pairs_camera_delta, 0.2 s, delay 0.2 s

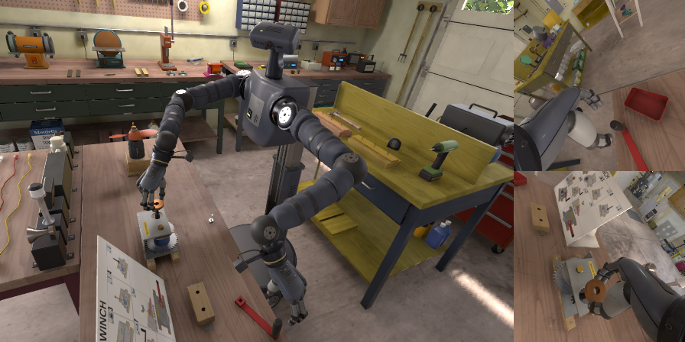R -355 114 992, -11 84 54, -33 48 -81, 41, tips 15 18 124, 24 74 126, 6 75 126, -10 42 56, -22 42 51. L 65 359 731, -11 84 53, -74 -43 52, 58, tips 15 -10 125, 24 -83 126, 7 -83 126, -10 -40 66, -21 -39 59. Base. Camera 821, 11 -84 -54

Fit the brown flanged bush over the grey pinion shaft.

R: position x=-4 y=+7 z=+5 rotation rx=+0.7 ry=+0.1 rz=+0.0 grip=-15 thumb thumb_x=+1 thumb_y=+12 thumb_z=-2 index index_x=-1 index_y=-7 index_z=-1 middle middle_x=+0 middle_y=-5 middle_z=-1 ring ring_x=+0 ring_y=+0 ring_z=+0 little little_x=+1 little_y=+0 little_z=+0 | L: position x=+0 y=+0 z=+0 grip=+1 thumb thumb_x=+0 thumb_y=+0 thumb_z=+0 index index_x=+0 index_y=+0 index_z=+0 middle middle_x=+0 middle_y=-1 middle_z=+0 ring ring_x=+0 ring_y=-1 ring_z=+0 little little_x=+0 little_y=+0 little_z=+0 | base forward=+0 left=+0 turn_left=+0.0
